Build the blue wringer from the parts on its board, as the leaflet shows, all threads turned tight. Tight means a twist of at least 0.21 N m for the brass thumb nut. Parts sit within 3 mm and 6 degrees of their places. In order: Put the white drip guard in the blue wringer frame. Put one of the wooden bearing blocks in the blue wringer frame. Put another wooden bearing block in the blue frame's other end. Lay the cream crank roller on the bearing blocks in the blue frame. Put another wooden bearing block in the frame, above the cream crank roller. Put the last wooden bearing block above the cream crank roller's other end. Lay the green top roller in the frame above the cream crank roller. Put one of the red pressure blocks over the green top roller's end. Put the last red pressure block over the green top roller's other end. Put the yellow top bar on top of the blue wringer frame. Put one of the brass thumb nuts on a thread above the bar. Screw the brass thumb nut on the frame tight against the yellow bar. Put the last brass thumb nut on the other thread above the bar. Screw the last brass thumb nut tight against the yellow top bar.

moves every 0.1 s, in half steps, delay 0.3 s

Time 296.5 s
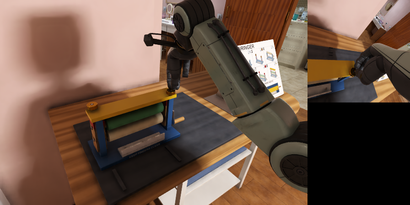C531 R515568393500600502505498600016t520542643i531576649m506580652r486548579e568560307

Rt499504500
Rt499508500
Rt499507500
Ri500499500m500499499
hold
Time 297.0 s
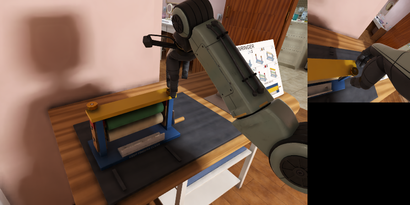C531 R515569393500600501505499600048t520519648i531586650m508587651r486548580e568560306

R500502497500496500500i500499500m500496499
R496502495500482500500t500504501i500496501m500495500
R496504492500470500500i500496500m500495500
R496504492502466501500t500504500i500495500m500495500
R497502493502464501500t500506500i500494500m500495500
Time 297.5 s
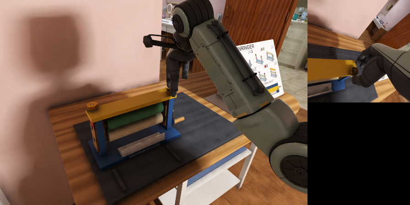C531 R515569393500600501502499600040t519526648i531585650m508584650r486548580e569561306

R499502494499464502500t500506500i500495500m500495500
R499502494499466502500i500495500m500495500
R501502496500466500500t500500499i500494500m500495500
R501502496502466501500t500502499i500499499m500499499
R499504494499466502500t501516496i499493498m500494497r500500498
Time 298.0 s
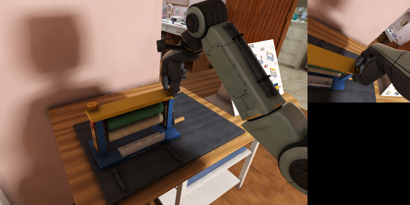C531 R514570392500600501472499596026t520533649i531578650m508577650r486548580e573562305

R497504493499464502500t502530490i498487495m500489494r500500496
R497502493500464500500t503536487i497482494m499485493
R496502492500464500500t502534487r500500496
R493504490499464502500r500500497
R491504489499468502500i497481493r500500497
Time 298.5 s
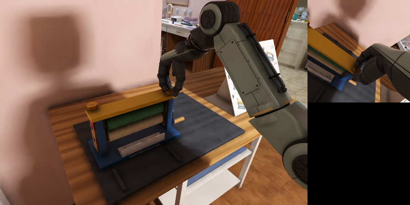C531 R514570392499600501440499580020t521536648i531577650m508574649r486548577e577562307

R491504489500478500500m501486494r500501497
R493504490500490500500
Rt499532487i498483494r500501497
R494504491499500502500
R494504491497504500500r500501497
